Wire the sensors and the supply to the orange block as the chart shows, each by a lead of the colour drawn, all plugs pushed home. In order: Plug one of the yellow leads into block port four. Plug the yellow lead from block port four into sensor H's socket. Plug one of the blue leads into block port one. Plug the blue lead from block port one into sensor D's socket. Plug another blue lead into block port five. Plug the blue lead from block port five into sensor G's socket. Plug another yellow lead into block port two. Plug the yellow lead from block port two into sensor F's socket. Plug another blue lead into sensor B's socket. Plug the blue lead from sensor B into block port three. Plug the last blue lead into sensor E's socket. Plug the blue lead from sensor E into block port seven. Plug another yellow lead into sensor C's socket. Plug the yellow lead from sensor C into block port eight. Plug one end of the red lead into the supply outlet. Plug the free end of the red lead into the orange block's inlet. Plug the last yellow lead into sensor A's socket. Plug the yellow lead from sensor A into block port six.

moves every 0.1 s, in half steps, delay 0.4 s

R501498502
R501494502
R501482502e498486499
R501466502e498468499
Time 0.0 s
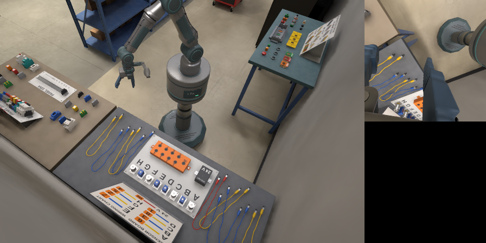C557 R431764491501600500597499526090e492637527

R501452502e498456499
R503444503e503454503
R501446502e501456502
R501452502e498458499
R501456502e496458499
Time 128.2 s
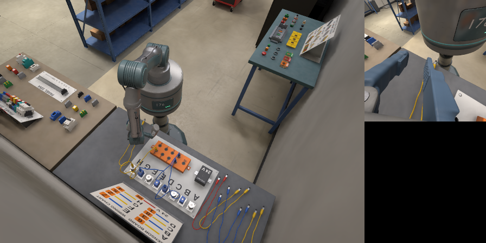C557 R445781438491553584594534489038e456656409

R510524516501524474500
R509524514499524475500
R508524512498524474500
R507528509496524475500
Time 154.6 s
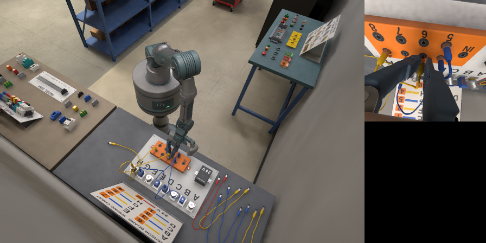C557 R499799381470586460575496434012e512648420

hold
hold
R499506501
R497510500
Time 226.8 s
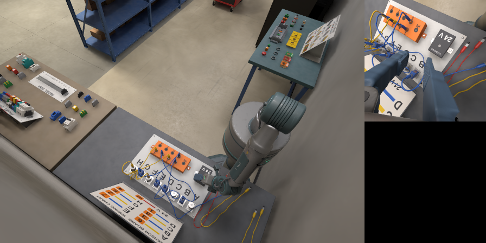C557 R548771336473587541590538480038e590629345

hold
hold
R524498499502498499500
R546498494505496497500
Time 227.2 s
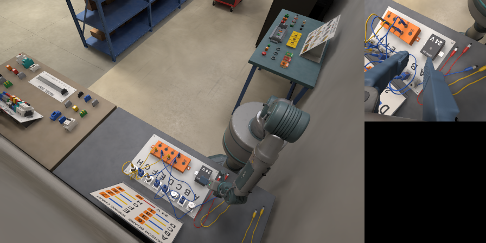C557 R552771335475585547592537483038e591631342

R563500492511506492500
R563504492516520487500
R558512494517528484500
R555516496515530482500
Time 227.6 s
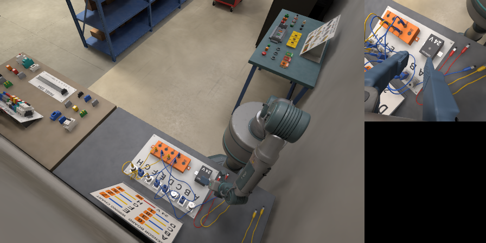C557 R556771334475584548592536485038e594631340

R551518498516530480500
R547520497514530478500
R540524497513530477500
R537524498511528478500
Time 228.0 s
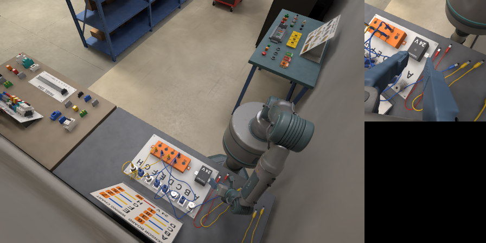C557 R568773332492580560592529473038e594638334

R534526499510528478500
R531526498509530478500
R527526499509530477500
R524526498508528477500
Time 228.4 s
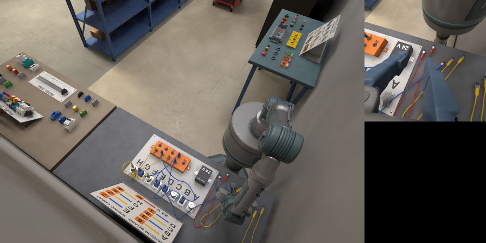C557 R577778331516573567588519457038e589648329

R523526499508528477500
R520526499506528476500
R517526499504530477500
R515524498504530477500
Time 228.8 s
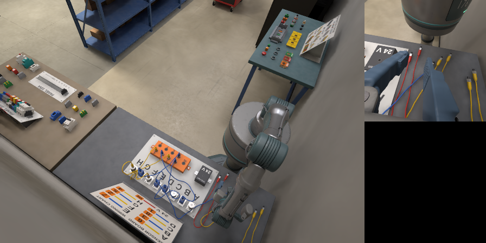C557 R582784330541564565580509441038e581659326

R514524499504528477500
R514526499505526477500
R514534500503516483500
R511538501
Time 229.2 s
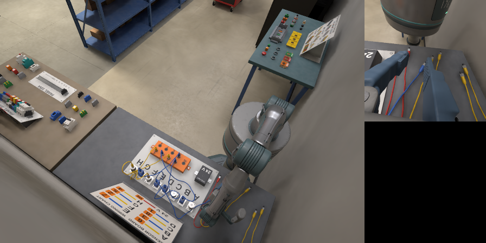C557 R586789329563552557567500426038e571671327

R508526501
R504508502500500500500
hold
hold
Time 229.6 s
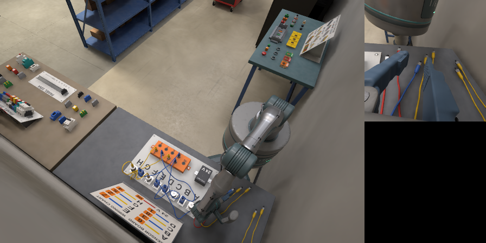C557 R588796329575543550558494418038e566683328

R501498502
hold
R507504507500500500485
R518516519
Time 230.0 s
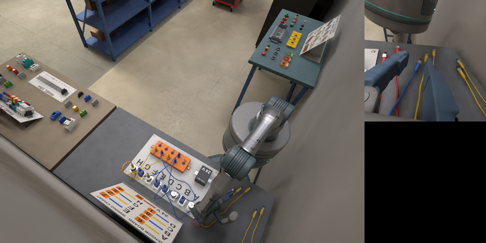C557 R588798328575542550558494418038e566684328

R529526526501502502500
R533530528
R525528523
R513528513
R504524505
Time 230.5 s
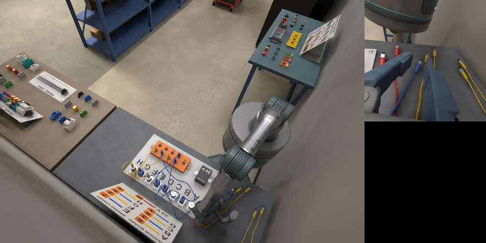C557 R591801331576542550557495418023e566686327

R501520502
R501514502
R500508503
R499504506
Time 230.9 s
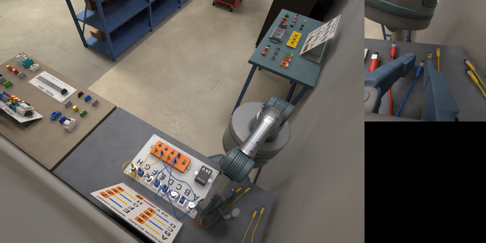C557 R595807334576542550557495418023e566690326

R499502506
R499502506498500501477
hold
hold
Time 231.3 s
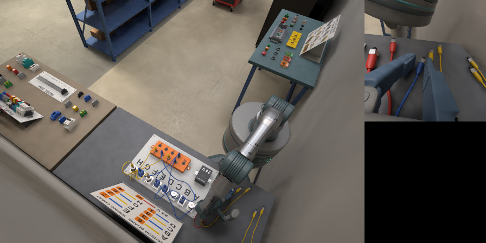C557 R595809334576542550557495418023e566692326

hold
hold
hold
hold
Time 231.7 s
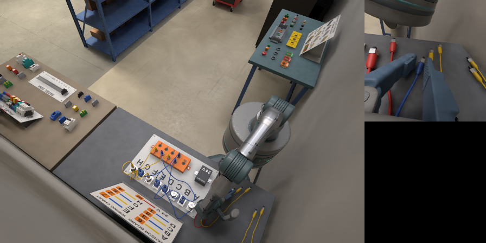C557 R595809334576542549557495418012e565692327

R501492504
R501478504
R502456503
R502446503
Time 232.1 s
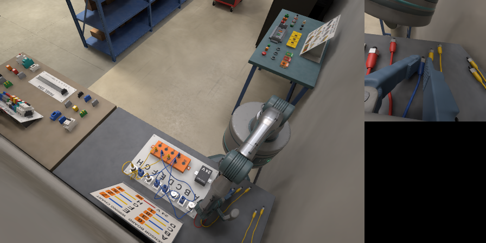C557 R594809334576542549556495418012e565692327

R503460503
hold
R501496502
hold
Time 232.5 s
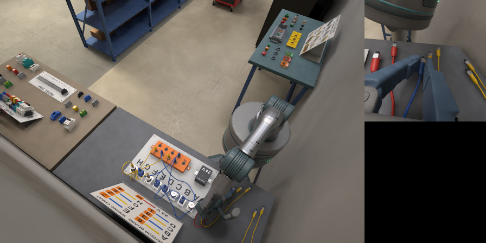C557 R594803334575543549557495418011e566685327

hold
R491478502498500504500
R483456501496498508500
R473440499491490518500
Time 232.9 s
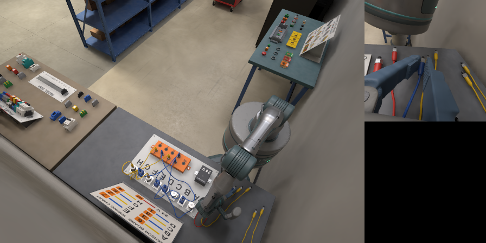C557 R594801334576543550557495418012e566684327

R473438500489482523500
R470438498487478527500
R470440499488478527500
R467440499488480527500
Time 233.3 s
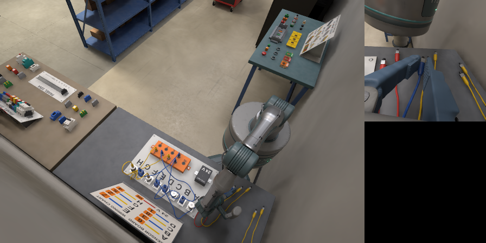C557 R591794334572549550559496419012e568674329

R467440499485480527500
R467440497484480529500
R466438495484480529500
R463438495483482528500
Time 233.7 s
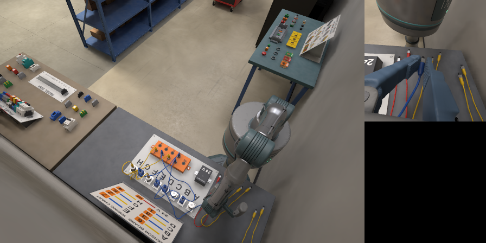C557 R585782333553566554570501429012e576654333

R462440496482482527500
R460440497481484527500
R459438494481484526500
R459438494479484527500
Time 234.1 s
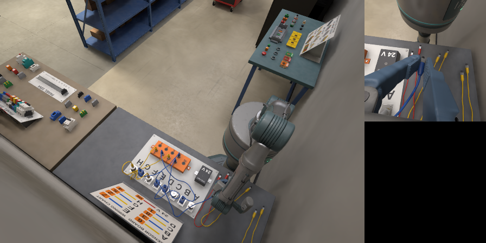C557 R577770332531580551579508439012e586636340

R458438494480484528500
R458436493479486528500
R455434492479486528500
R453434491477488526500
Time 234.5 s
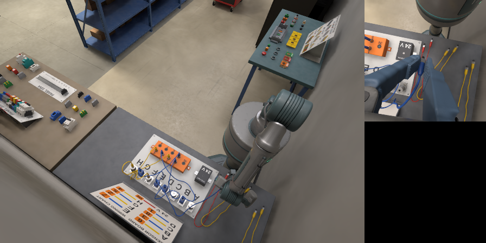C557 R569758330509591541583515446012e594622351

R452432493477488525500
R451430494477488527500
R446430499476488529500
R435440515478492527500
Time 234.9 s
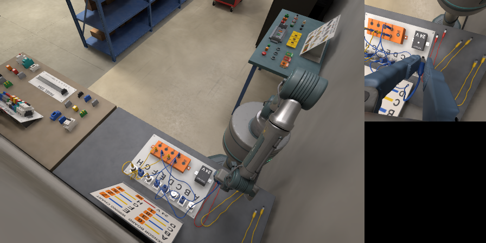C557 R559745328488596526584523452012e603612364

R425452535480496525500
R424478556487500520500
R429506571491502515500
R436528582495502510500
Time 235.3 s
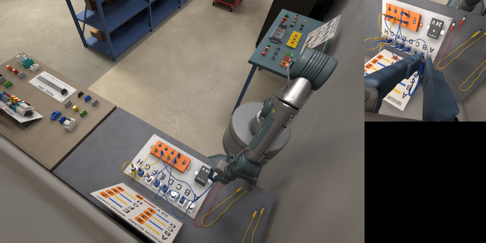C557 R547732328469595508583531454012e610605378

R443536585497502507500
R446540585496502505500
R446542585495504503500
R446542586494504502500
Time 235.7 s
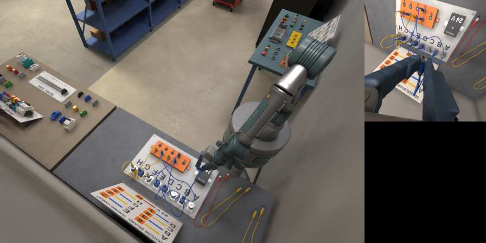C557 R532732341459591501579536451012e608604384

R446542584493506500500
R446542587490506499500
R444540585488506501500
R450536579487504499500
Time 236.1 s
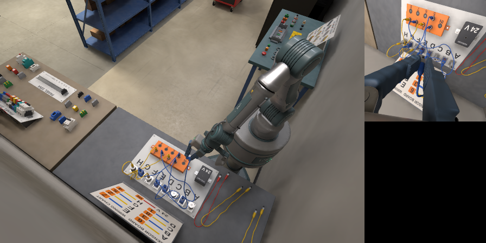C557 R521741357457590498578535448012e599606387

R455532569490504500500
R456530566490504500500
R453534571489502498500
R450544577485500496500
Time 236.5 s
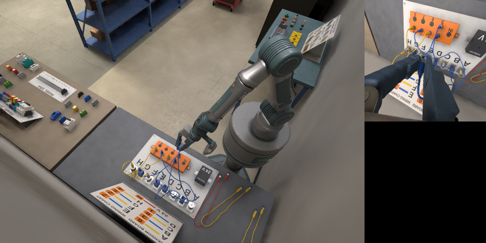C557 R510749373458590491577530443012e586610393

R454560572482498493500
R461574559482496493500
R476588538481492491500
R490598520479486488500
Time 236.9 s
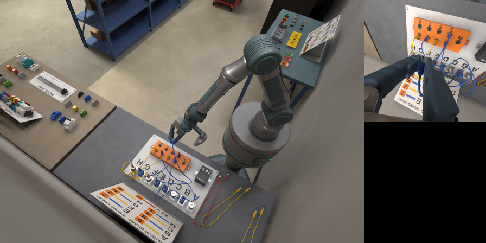C557 R500757387460590484576523440012e573617401

R499604506478484486500
R504600499481484486500
R505580497489490490500
R506554499495496496500
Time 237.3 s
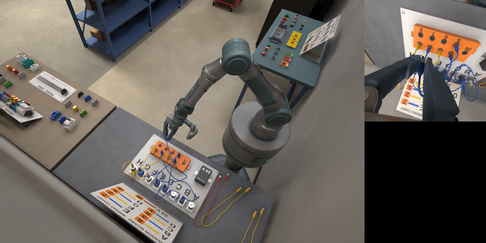C557 R494776396468589469581509442012e556632412

R505526497499500498500
hold
hold
hold
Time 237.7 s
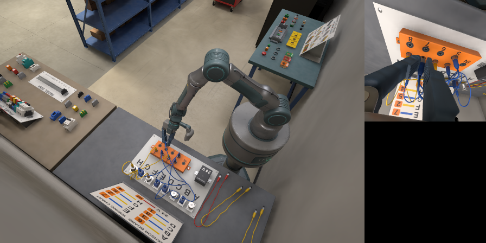C557 R494793396478588458586497449012e545648418

hold
hold
R502496496
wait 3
R504510500498500504500
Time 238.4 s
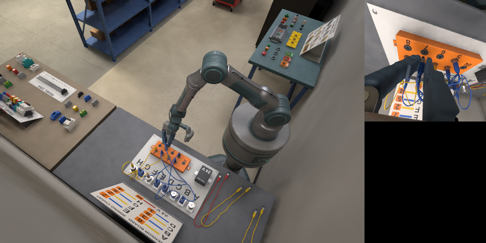C557 R494794396478588458586497448012e544649418

R504520500496500505500
R504522500
R503512501
R504508500
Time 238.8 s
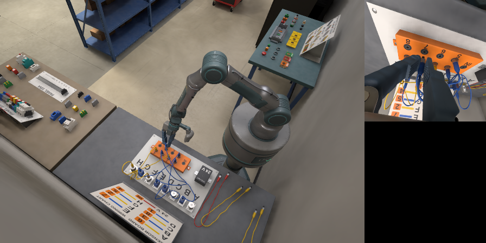C557 R494794396478588458586497448012e544649418

R502506499
R502506499
R502504499
hold
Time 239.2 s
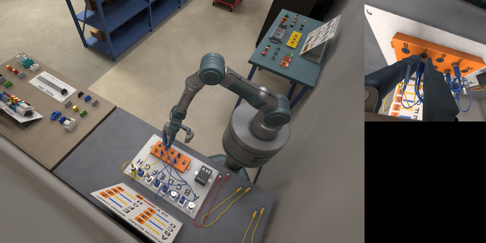C557 R495798396476587456586498449012e542653419

R503502498
hold
hold
R503506498
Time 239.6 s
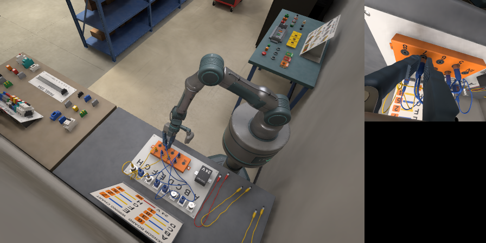C557 R495799396476587456586498449012e542654419

R503512498
R502514499
R501516497500500500500
R502518496
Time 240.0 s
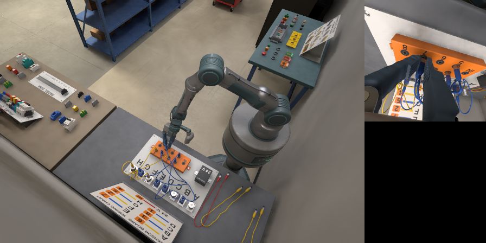C557 R495799396476587456586498448012e541654419

R502518496
R502514496
hold
R503508498
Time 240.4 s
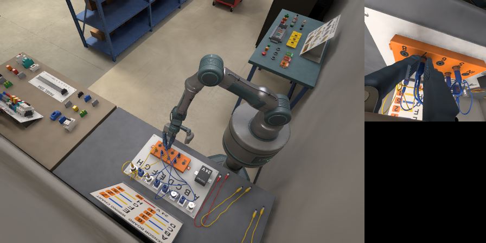C557 R495801396476587456586498449011e541655419

R503504498
R503500498
R504498500
hold
hold
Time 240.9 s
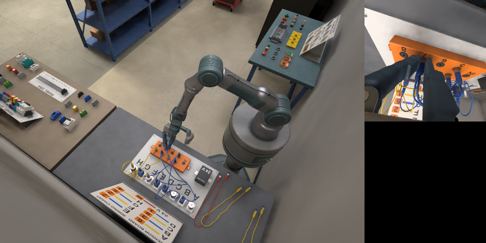C557 R494802396475586456586498449011e541656419

R504498500500500500510
hold
hold
hold
R502496499
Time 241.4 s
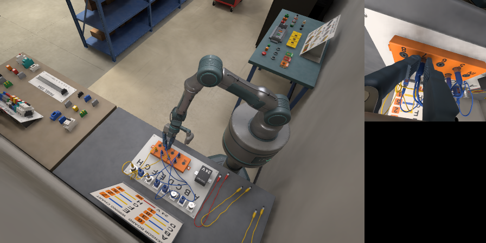C557 R494802396476587456586498449011e541655419

hold
R503496498
R506494499
R511482503
R514466512500502500500
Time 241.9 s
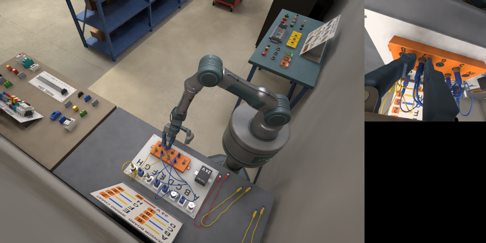C557 R495801396476587456586498449021e541655419

R520446518504506502500
R528428518514510503500
R532418506524510504516
R533420488531508504500
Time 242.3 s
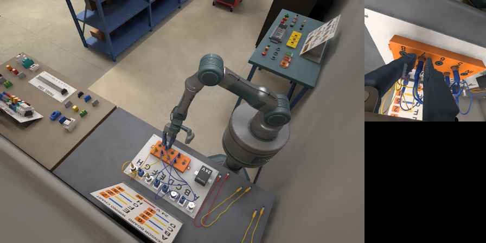C557 R496798397476587457585498448021e543652420

R538432475534504501500
R547442463538502499500
R553454461535500495500
R553470461530498494500
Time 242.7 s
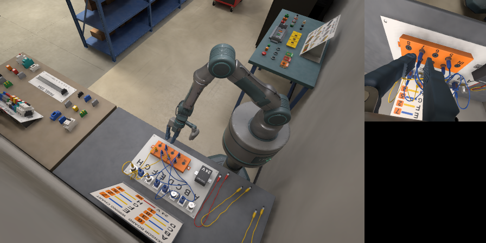C557 R502783399470591471582508443027e554635414

R548482465525498495500
R549490465526498492500
R558492461529496490500
R568494454532494486500
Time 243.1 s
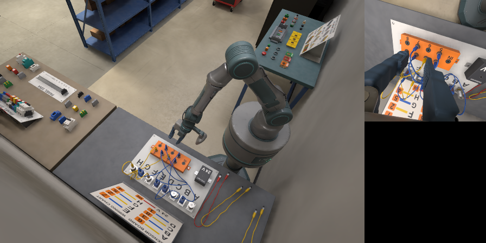C557 R511773391472596493582520446037e565623399

R569496452532494486500
R568498453532494486500
R566500455531494485500
R564498455531494485500
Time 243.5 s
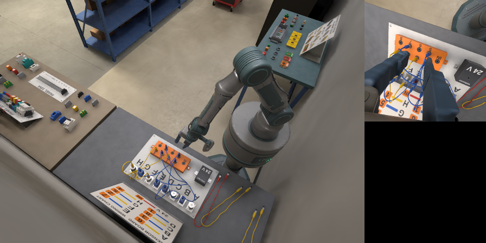C557 R522771383478597513585525453037e571620386

R563500453530496484500
R561500458527498483500
R548500468522500486500
R532500480515500491500
